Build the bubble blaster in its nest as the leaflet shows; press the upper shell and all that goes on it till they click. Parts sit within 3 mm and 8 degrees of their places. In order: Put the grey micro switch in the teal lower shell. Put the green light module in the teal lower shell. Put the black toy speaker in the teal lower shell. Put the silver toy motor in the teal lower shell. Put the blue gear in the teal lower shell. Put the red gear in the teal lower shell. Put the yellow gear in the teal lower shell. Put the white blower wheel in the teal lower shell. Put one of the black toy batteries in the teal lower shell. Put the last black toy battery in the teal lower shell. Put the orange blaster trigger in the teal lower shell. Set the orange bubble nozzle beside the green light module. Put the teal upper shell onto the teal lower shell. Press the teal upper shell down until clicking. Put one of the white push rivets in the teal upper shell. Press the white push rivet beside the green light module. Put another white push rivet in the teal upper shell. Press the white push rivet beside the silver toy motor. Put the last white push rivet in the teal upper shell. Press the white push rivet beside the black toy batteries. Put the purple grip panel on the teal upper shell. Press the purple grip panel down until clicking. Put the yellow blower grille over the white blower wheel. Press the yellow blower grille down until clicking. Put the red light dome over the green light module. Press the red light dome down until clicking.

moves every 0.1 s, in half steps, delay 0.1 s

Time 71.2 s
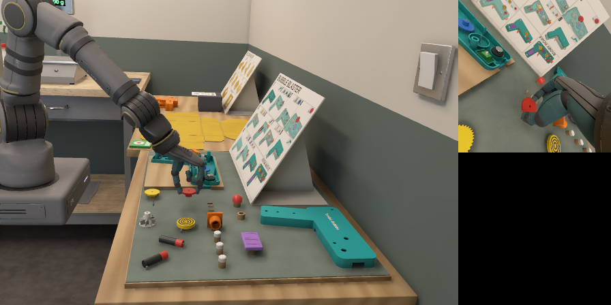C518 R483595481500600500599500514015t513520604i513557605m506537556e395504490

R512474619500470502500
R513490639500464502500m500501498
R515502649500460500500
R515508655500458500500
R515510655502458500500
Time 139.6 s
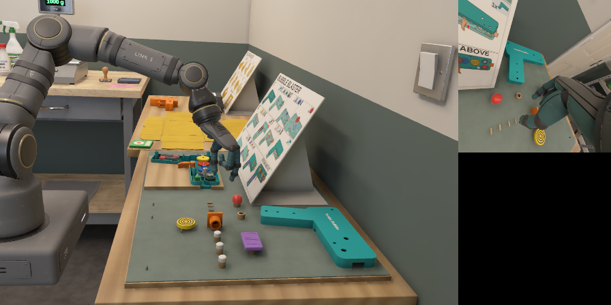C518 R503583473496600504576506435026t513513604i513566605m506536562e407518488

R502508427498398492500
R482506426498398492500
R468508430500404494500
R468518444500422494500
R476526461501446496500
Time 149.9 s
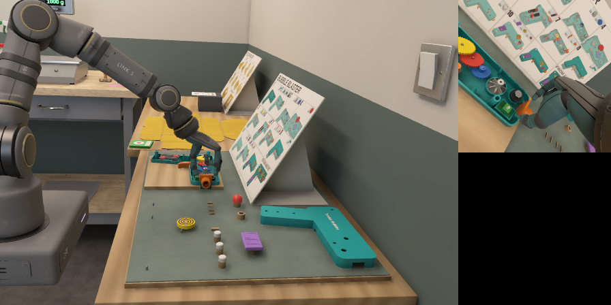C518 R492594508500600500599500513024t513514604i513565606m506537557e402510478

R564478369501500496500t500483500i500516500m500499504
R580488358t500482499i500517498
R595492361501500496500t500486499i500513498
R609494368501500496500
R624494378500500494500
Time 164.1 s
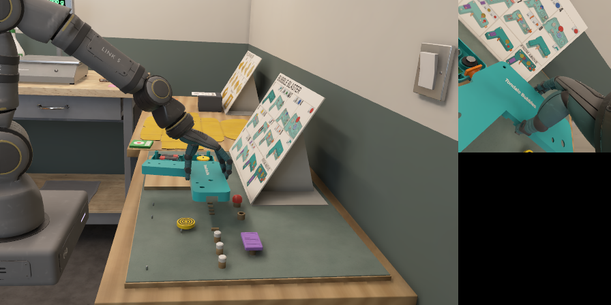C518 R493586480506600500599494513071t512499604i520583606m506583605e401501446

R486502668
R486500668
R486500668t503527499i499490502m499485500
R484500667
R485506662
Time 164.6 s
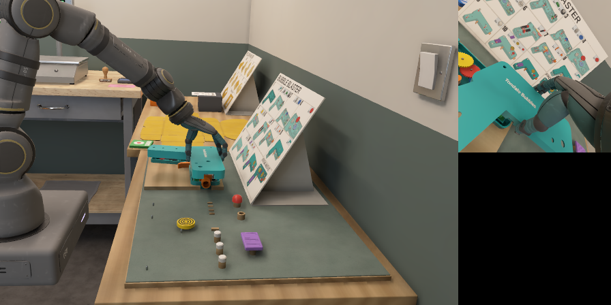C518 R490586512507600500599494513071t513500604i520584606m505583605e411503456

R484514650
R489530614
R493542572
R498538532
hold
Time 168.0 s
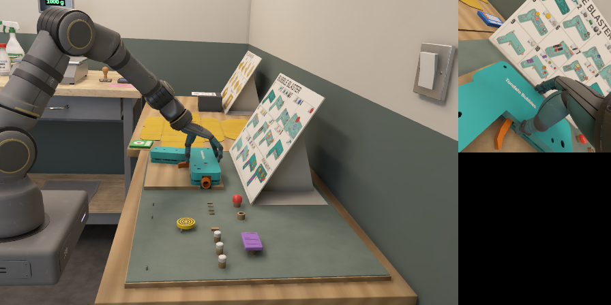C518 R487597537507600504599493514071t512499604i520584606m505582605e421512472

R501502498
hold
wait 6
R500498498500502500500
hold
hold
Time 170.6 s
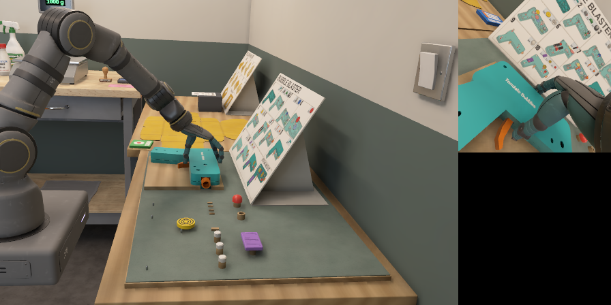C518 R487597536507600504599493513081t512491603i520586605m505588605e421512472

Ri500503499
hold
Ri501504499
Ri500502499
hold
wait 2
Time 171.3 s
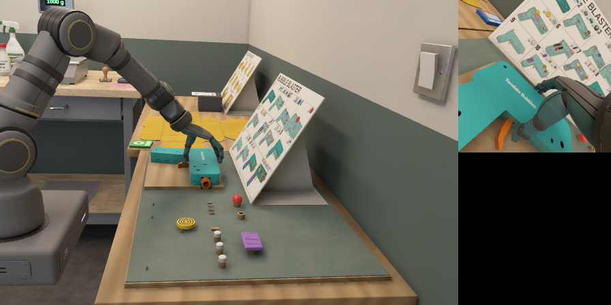C518 R487597536507600504599493513081t512491603i520588604m505588605e421512472

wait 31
R502480500
R507464504499500502500
R524456521496500507500
R538464536495500512500
R538488536495500512500
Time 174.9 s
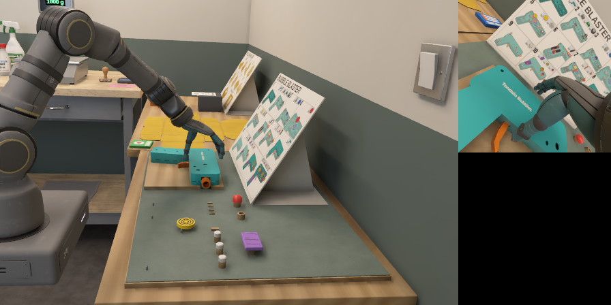C518 R488593537506600503599494513081t512491603i520589604m505588605e422512471

R530508528496500509500
R516516515
hold
hold
hold
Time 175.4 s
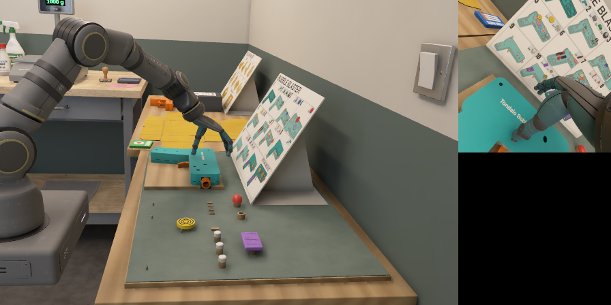C518 R493593542500600500599500513081t512491603i520589604m505588605e427517475

hold
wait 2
Rm500496500
Ri497500500m499479497
Ri495500500m499458482
Rt500499500i494500500m500456462
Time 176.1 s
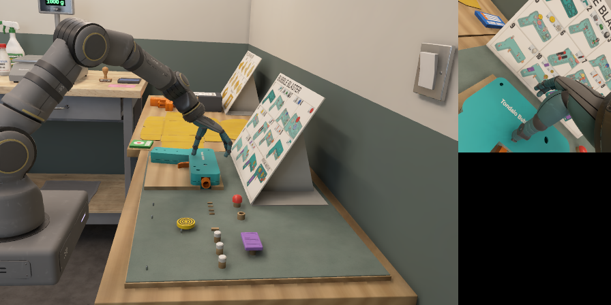C518 R493594543500600500599500513079t512491603i518589604m505574604e427517475

Rm500472465
hold
hold
Rm501499495
hold
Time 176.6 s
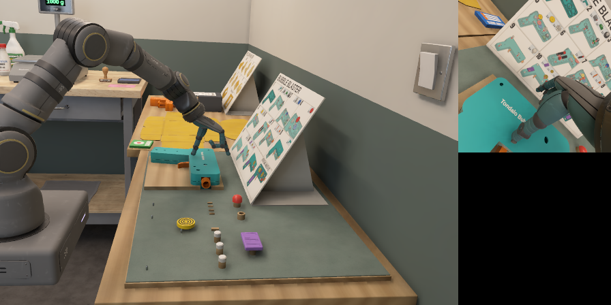C518 R493594543500600500599500513061t512489603i513589604m505537566e427517475

R501504498
R501510498m500500499
R501516498
R500520498
R500528498
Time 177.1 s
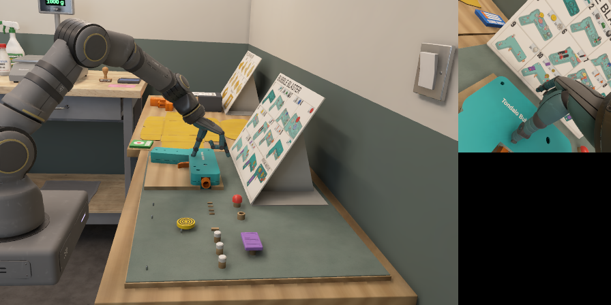C518 R493595543500600500599500513061t512489603i513589604m505537563e427517476

R500538498
R499540496
Rt502503501
R497536497
R495534497t502505502
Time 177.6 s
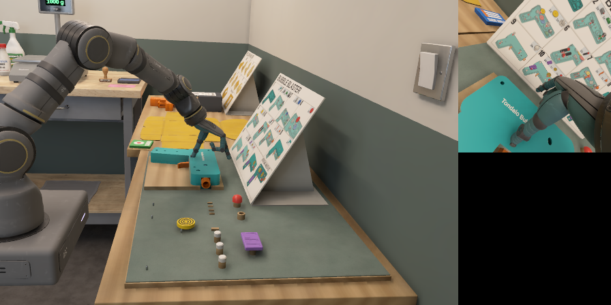C518 R494596543498600501599502513065t512486602i513589604m505537563e429518476

Rt501506502
R502500500500500500500t501507503
hold
Rt501507502
Rt501507502
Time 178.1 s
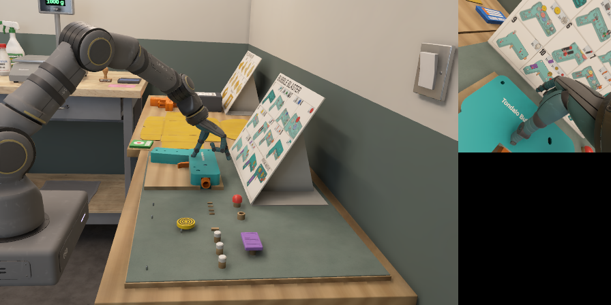C518 R494596543494600501599506513063t512488603i513589604m505537563e430519476

hold
Rt504507503
R502506500
Rt503507502
R502508500t502507502
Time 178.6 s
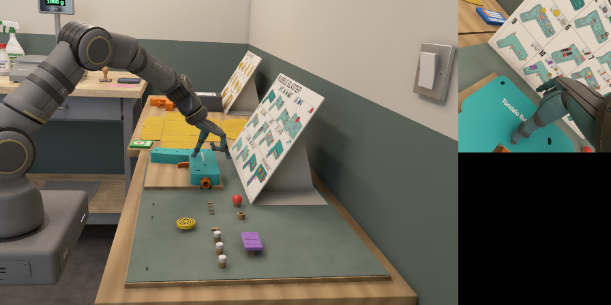C518 R493596543496600501599504513062t513488603i513589604m505537563e429518476

hold
Rt502508503
hold
hold
R500496498500500492500t503508502
R497486495499500486500t502509502i500498501
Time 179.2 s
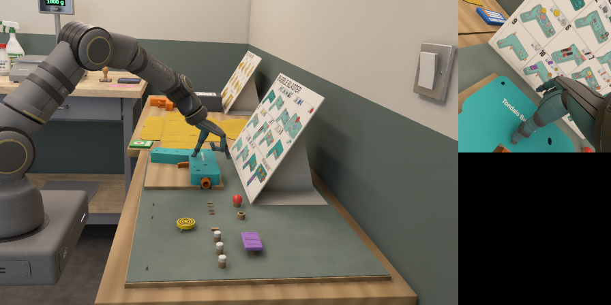C518 R493596543496600501599504513062t512489603i513589604m505537563e429519476

R497472478496500484500t501512501i500492501
R501464454t500514501i500489501
R507466412494500493500t499513500i500489500
R511476371495500497500t499513500i499488500
R512486342493500498500t499512500i499487500
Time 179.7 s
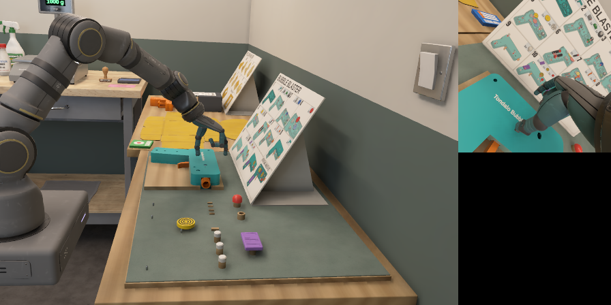C518 R494592538502600499599498513041t513503604i513577605m505537563e425514472

R513492330492500500500t500511500i500487500
R514494323490500500500t500510500i500488500
R514496323490500500500t501503500i501496500m500500499
R514496323492500500500t500498500i500499500m499500500
R514496323492500500500t500502500i500498500m499500500
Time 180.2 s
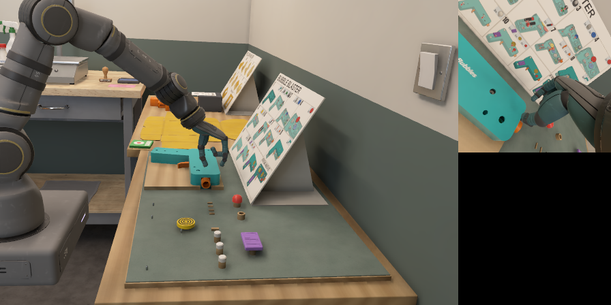C518 R496590507503600494599497514017t513519605i513560605m505537562e417505458

R514496323492502500500t500506499i500493499m500500499
R514496323489502499500t501516496i502484496m501500497
R514494323t500501500i500499500m500500501
R514494325491500498500
R514494325492500500500m500500502
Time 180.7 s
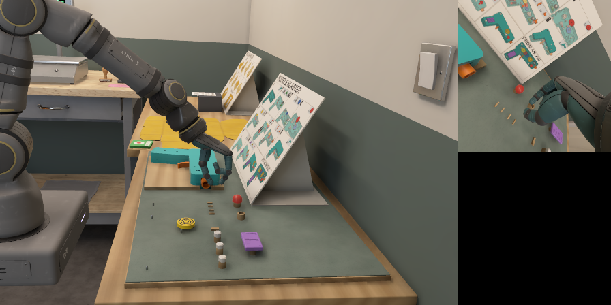C518 R499589473504599489599497514004t513527603i514550603m505536561e409502449

R514498332489500499500
R511508361
R508520399
R504522441496500499500
R503516470
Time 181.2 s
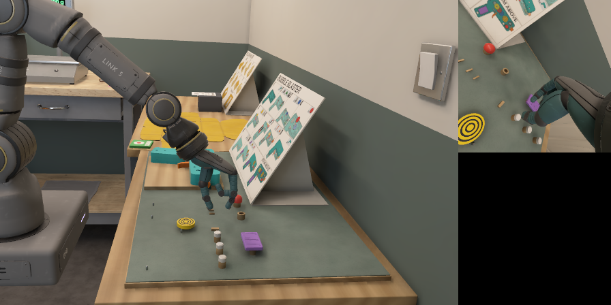C518 R502589444505599484599497513014t513521604i513557605m505537563e408502445

hold
hold
hold
hold
hold
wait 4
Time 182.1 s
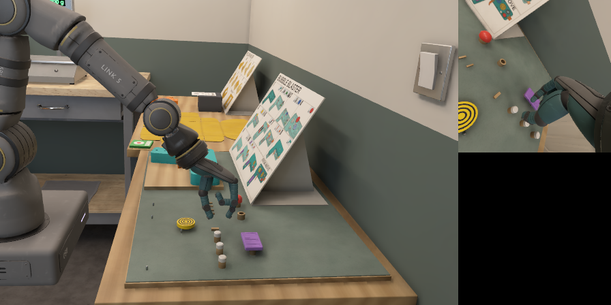C518 R502591440505598483599497513014t513521604i513557605m505537563e409502444

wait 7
R499520502
R497538505
R497552505
R497552505
R498542500
R500530500t500503500i500498500
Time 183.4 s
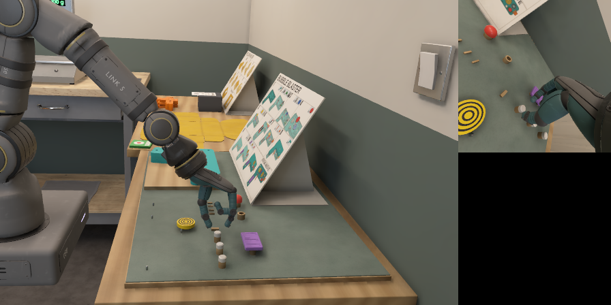C518 R502598441505598483599497513014t513521604i513557605m505537563e413503445

R502518500t500505500i500496500
R502512500t500505500
Rt500504500i500496500
R500502500t500504500i500496500
Rt500504500i500496500
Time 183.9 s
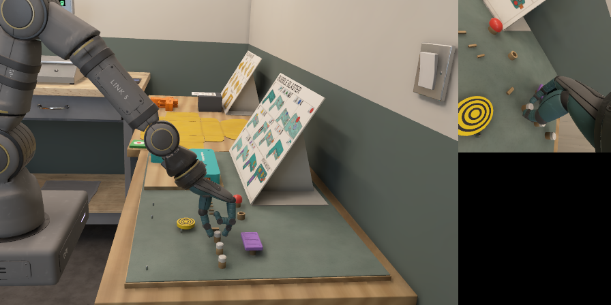C518 R502602441505598483599497513007t513526604i513553605m505536563e416503446

Rt500502500i500495500
Ri500498499
Rt500506498i501494498m500500498
Rt501510497i502491497m500500497
Rt501510497
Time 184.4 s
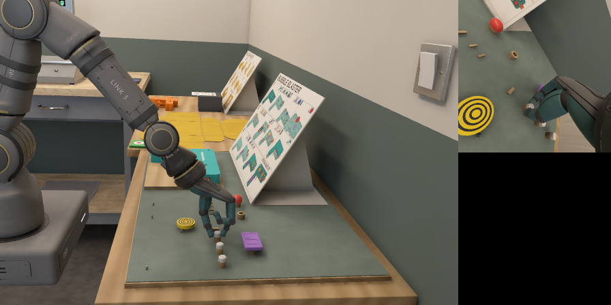C518 R501602441505598483599497513004t513527605i513550605m505537562e416503446

R502496500t501511497i501490497m500500497
R502478500m500500497
R500456502i501490496
R497438519t501511496i502489496m500500497
R490432542
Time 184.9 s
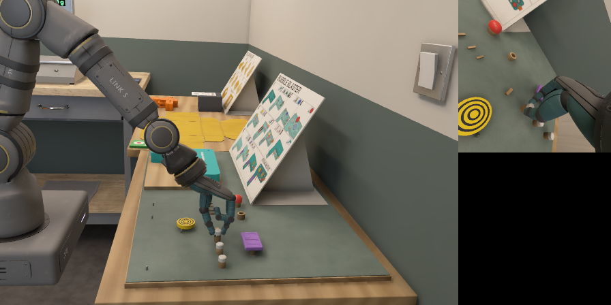C518 R501600441505598483599497513002t513529604i513549605m505537558e414503445

R482446583t501512496m500500497
R475464615i502489496
R471482641m500500498
R468490652500500498500t502513496i502488496m500501498
R467494657i502487495
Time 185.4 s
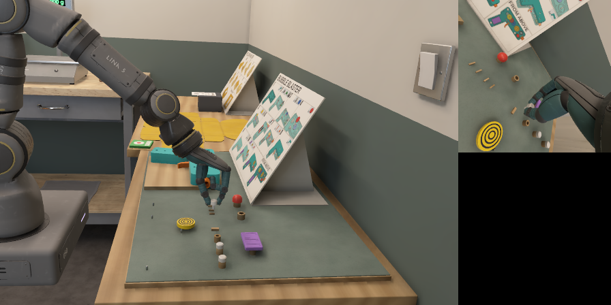C518 R498590456505598483599498514002t513529604i514549605m505537554e406501446

R467494657501500496500
R467496659
R465496659
R465496659
R465496657501500498500
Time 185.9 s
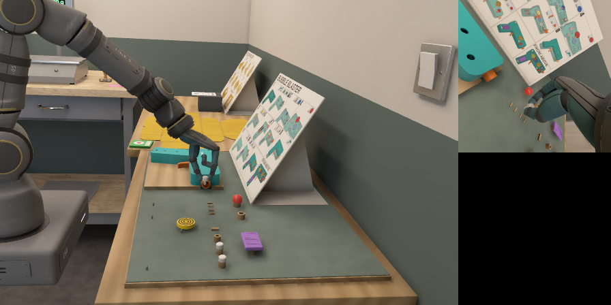C518 R491589486507598483599496514002t513529604i514549605m505538553e408502452

R464496655
R467498648
R474510618
R482522583502500500500
R489522546
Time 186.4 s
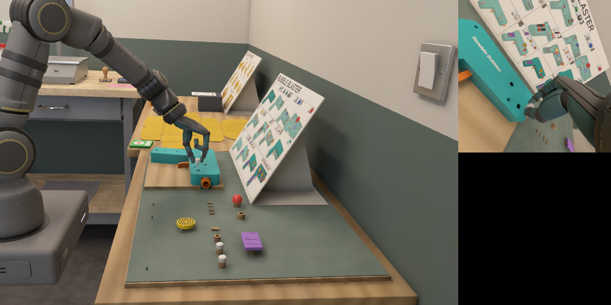C518 R485589515508598483599495514002t513529604i514549605m505538553e414505462

hold
R500506506
hold
hold
hold
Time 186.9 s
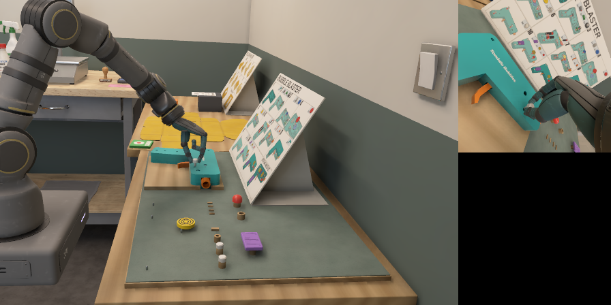C518 R483592521508598483599494514002t513529604i514549605m505538553e416507466

Rt503513495
hold
hold
hold
hold
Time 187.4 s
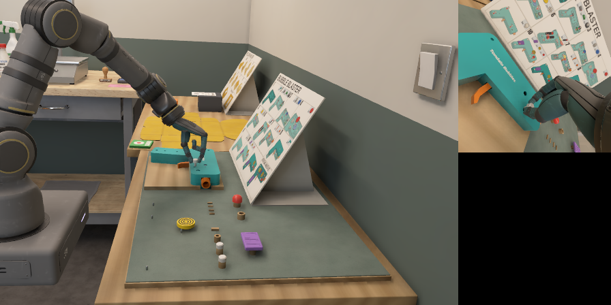C518 R483592521508598483599494514002t514529604i514549605m505538553e416507466

R501498498
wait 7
R499500496
hold
R499502496
hold
R501506498
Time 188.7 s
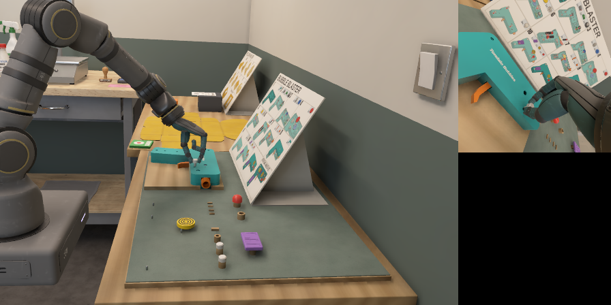C518 R483592521508598484599494514002t514529604i514549605m505538553e416507466

R501508498e510502500
R501512498
R501512498
hold
hold
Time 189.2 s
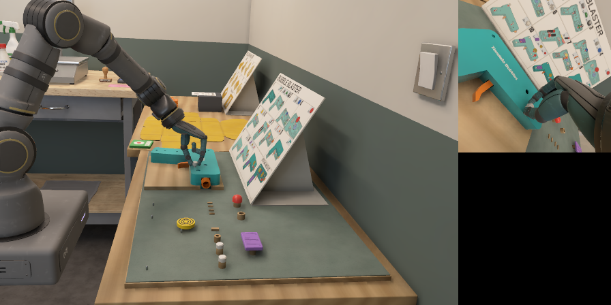C518 R483594521508598483599495514002t514529604i514549605m505538553e418508466

R501502498
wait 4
R501504498t501507498i501493498
Rt499500500i500499500
Rt500499500i500501500
R500504498t500499500i500502500
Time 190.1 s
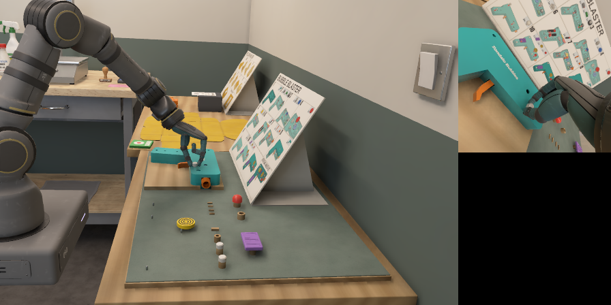C518 R483594521508598484599494514003t514528604i514549605m505538553e418508466

Rt501499500i500503500
R501500498t501498499i500504500
R506488499t500498499i499505500
R513474501499500502500i499506501
R523476500499500504500t500499500m500500501
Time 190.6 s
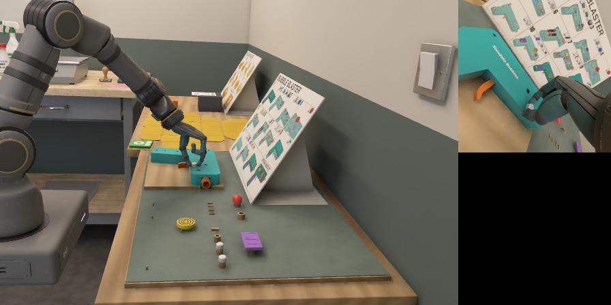C518 R483594521508598483599494514008t514525604i514552605m505538553e418508466

R527488501500500506500t499499500m500499505
R525508500t499499501i499500500
R514522499m500500505
R506532499m500500502
R503540497m500500502
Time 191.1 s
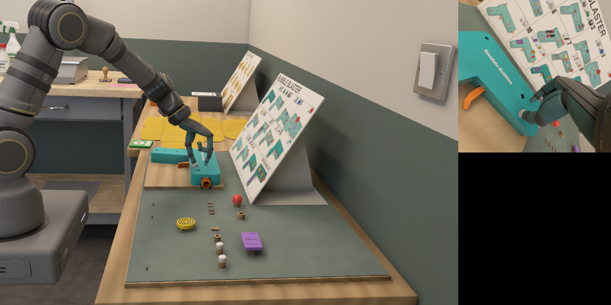C518 R487592521505598483599497514013t512521605i513556606m506537557e420508466

R505540495t501503500m500500502
Rt503503500
R506536492t505503501m500500502
Rt506503501
Rt507503501
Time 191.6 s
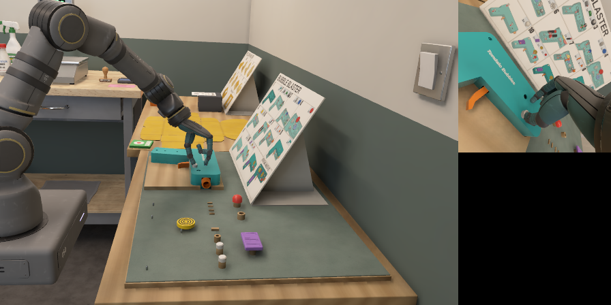C518 R486593522504599484599498514012t508522603i513556605m506537560e421509467

Rt508504501
R508532490t509504502
R508512490t510504502
R507490488t511502502i500502500
R509476477m500500501
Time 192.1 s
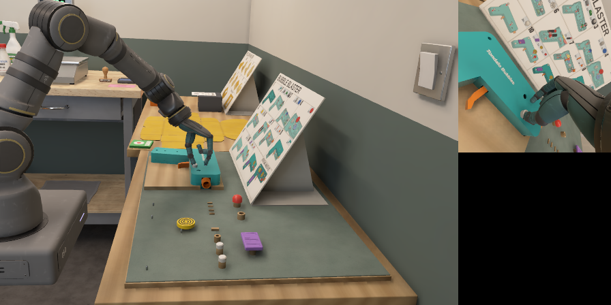C518 R487593522504599483599499514012t511522605i513556605m506537561e421509467

R510468458t508502500
R514468422t505503499
R518478384t498500499
R522488358t494498499
R525496345
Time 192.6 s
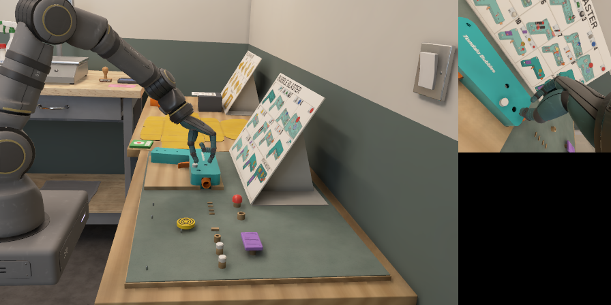C518 R489588510505598483599497514012t518523605i513558605m506537562e416506461

R524498341t496498500
R525500337t498499500
R523500338
R524500339
R526498339
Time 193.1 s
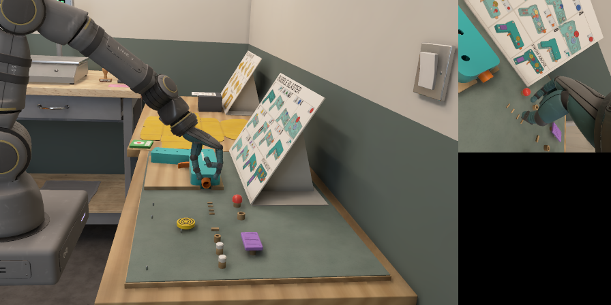C518 R494588480505598483599497514014t513521605i513558606m506537562e408502450

R526498339
R526498339
R526498339
R526498339
R526498339
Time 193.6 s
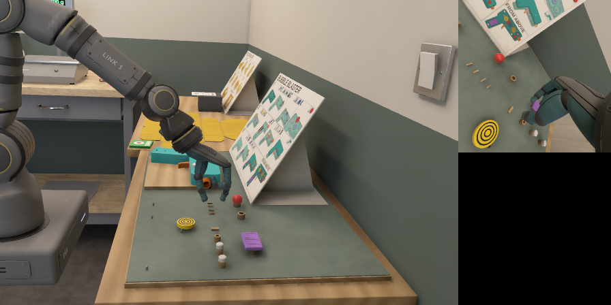C518 R499588449505599484599498514014t513521605i513558606m506537562e405501445

R526498339
R526500347
R521512377
R516524414
R508526451
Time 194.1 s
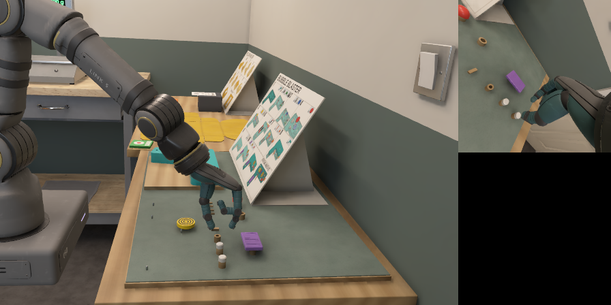C518 R504589421504599483599498513014t513521605i513558606m506537562e411502442

hold
hold
hold
hold
hold
hold
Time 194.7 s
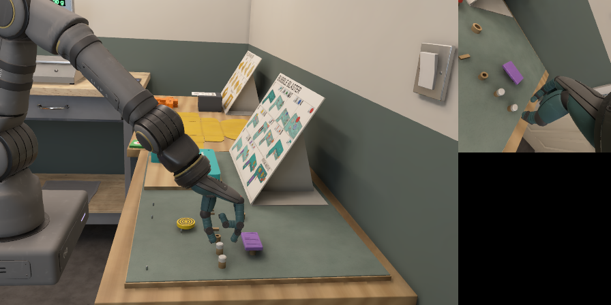C518 R504591417505598483599497514014t513521605i513558606m506537562e414503440

hold
hold
hold
hold
R500500502
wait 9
R501520504
R500538506
R500550506
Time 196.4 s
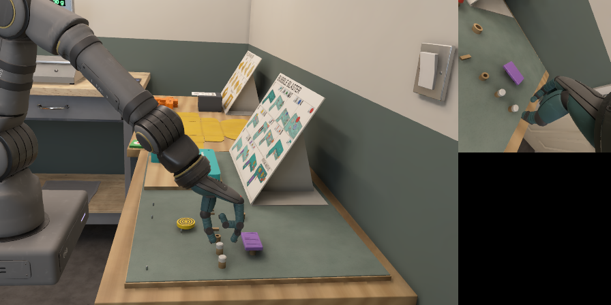C518 R504592418505598483599497514014t513521605i513558606m506537562e414503440

R501550504
R500542502
R500532500t500503500i500496500
R500520500t500506500i500494500
Ri500494500
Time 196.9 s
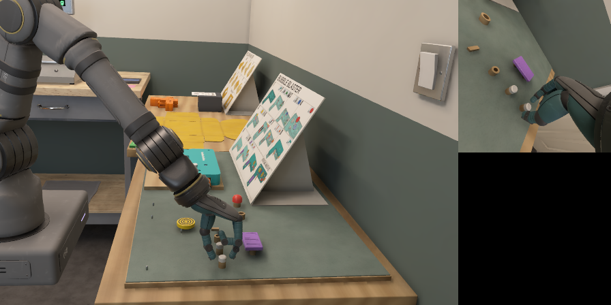C518 R504601418505598483599497514012t513522605i513556606m506537562e419505438

Rt500505500i501494500
Rt500505500i501494500
Rt500503500i501497500
Rt500505498i500494498
Rt501510497i502489496m500500498
